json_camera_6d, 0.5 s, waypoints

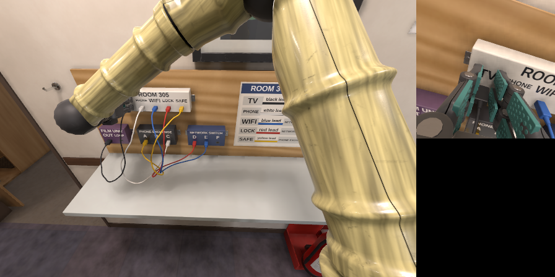R -311 -131 614, 2 -34 94, 100 1 -2, 20. Head -7 36. Camera 573, 0 -81 -59
{"arm": {"position": [-0.311, -0.131, 0.614], "rotation": [0.007, -0.940, -0.341, 1.000, 0.014, -0.018], "gripper": 0.020}, "head": [-0.129, 0.631]}

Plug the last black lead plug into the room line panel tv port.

{"arm": {"position": [-0.311, -0.137, 0.619], "rotation": [0.008, -0.952, -0.306, 1.000, 0.015, -0.022], "gripper": 0.000}, "head": [-0.126, 0.630]}
